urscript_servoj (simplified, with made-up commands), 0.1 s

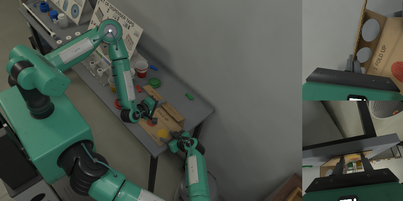R joints 63 62 -85 108 -57 44 -71, 505 -176 18, -1 80 -60, -100 -1 0, 51. L joints 109 -6 -130 114 32 -93 49, 569 -56 121, 95 2 -30, -30 0 -95, 2. Torso joints 570. Base. Camera -11 -630 1189, 40 46 -79, 78 -62 4
right: servoj([1.0948, 1.0868, -1.4812, 1.8935, -0.9973, 0.7735, -1.2369])
right: rq_move(137)
left: servoj([1.9015, -0.1068, -2.2638, 1.9876, 0.5540, -1.6184, 0.8601])
left: rq_move(249)
set_torso([0.570])
set_base([0.000, 0.000, 0.0000])

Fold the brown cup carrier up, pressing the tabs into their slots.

right: servoj([1.0935, 1.0817, -1.4948, 1.8909, -1.0222, 0.7667, -1.2281])
left: servoj([1.8612, -0.0813, -2.2803, 1.9023, 0.4924, -1.5789, 0.8174])
left: rq_move(247)
set_torso([0.569])
set_base([0.000, 0.000, -0.0002])
